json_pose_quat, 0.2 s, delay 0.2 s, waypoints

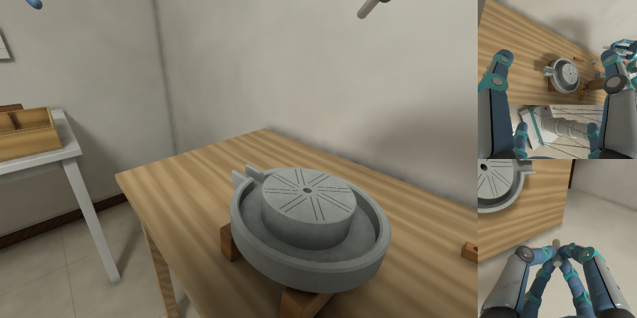R 504 42 397, 52 55 -65, 71 14 69, 7, tips 0 -11 123, 11 0 123, 0 9 123, -9 0 122. L 413 493 454, 44 -69 -58, 36 -45 82, 126, tips 0 73 123, 73 0 123, 0 -73 123, -73 0 123. Base. Head 28 28. Camera 158 43 344, 78 41 -47, 47 -88 0
{"right": {"position": [0.504, 0.042, 0.397], "rotation": [0.068, 0.511, 0.752, 0.411], "gripper": 0.007, "thumb": [0.000, -0.011, 0.123], "index": [0.011, 0.000, 0.123], "middle": [0.000, 0.009, 0.123], "ring": [-0.009, 0.000, 0.122]}, "left": {"position": [0.413, 0.493, 0.454], "rotation": [0.444, 0.845, 0.274, 0.118], "gripper": 0.126, "thumb": [0.000, 0.073, 0.123], "index": [0.073, 0.000, 0.123], "middle": [0.000, -0.073, 0.123], "ring": [-0.073, 0.000, 0.123]}, "base": [0.000, 0.000, 0.000], "head": [0.487, 0.487]}

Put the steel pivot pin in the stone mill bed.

{"right": {"position": [0.474, 0.072, 0.353], "rotation": [0.059, 0.499, 0.817, 0.282], "gripper": 0.000, "thumb": [0.000, -0.003, 0.119], "index": [-0.001, -0.003, 0.116], "middle": [0.002, 0.001, 0.119], "ring": [0.000, -0.004, 0.117]}, "left": {"position": [0.412, 0.493, 0.454], "rotation": [0.445, 0.844, 0.276, 0.115], "index": [0.074, 0.000, 0.123], "middle": [0.000, -0.073, 0.124], "ring": [-0.073, 0.000, 0.122]}, "head": [0.485, 0.487]}
